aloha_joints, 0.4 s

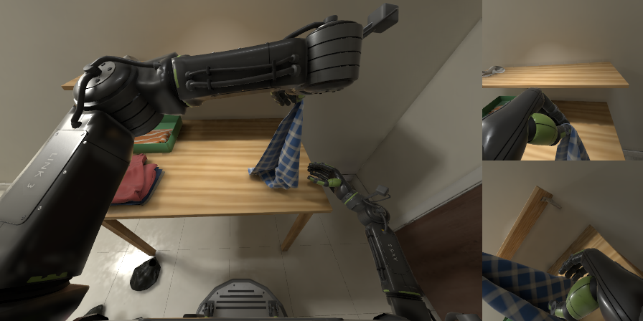R joints -4 27 11 95 -68 41 -172, 495 -270 137, 34 94 2, 94 -34 0, 47, tips 15 16 124, 21 78 125, 4 78 125, -12 78 122, -28 80 109. L joints 108 -4 -79 88 47 -99 121, 512 -148 422, 45 -37 -81, -85 -47 -25, 0, tips 15 -41 125, 17 -51 125, 4 -45 125, -13 -47 122, -27 -49 110. Torso joints 395. Base. Head 0 46. Camera 103 -3 605, 70 0 -72, 0 -100 0
[1.880, -0.068, -1.381, 1.543, 0.814, -1.723, 2.118, 0.00, 0.015, -0.041, 0.125, 0.017, -0.051, 0.125, 0.004, -0.045, 0.125, -0.013, -0.047, 0.122, -0.027, -0.049, 0.110, -0.071, 0.467, 0.200, 1.656, -1.186, 0.717, -3.002, 0.49, 0.015, 0.016, 0.124, 0.021, 0.078, 0.125, 0.004, 0.078, 0.125, -0.012, 0.078, 0.122, -0.028, 0.080, 0.109, 0.395, 0.000, 0.000, 0.000, -0.001, 0.800]

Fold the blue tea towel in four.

[1.907, 0.062, -1.334, 1.591, 0.842, -1.521, 1.992, 0.00, 0.018, -0.065, 0.114, 0.019, -0.037, 0.120, 0.005, -0.040, 0.122, -0.013, -0.048, 0.122, -0.027, -0.050, 0.109, -0.035, 0.433, 0.220, 1.618, -1.226, 0.757, -3.000, 0.49, 0.015, 0.016, 0.124, 0.021, 0.078, 0.125, 0.004, 0.078, 0.125, -0.012, 0.079, 0.122, -0.028, 0.079, 0.110, 0.394, 0.000, 0.000, 0.000, -0.001, 0.801]
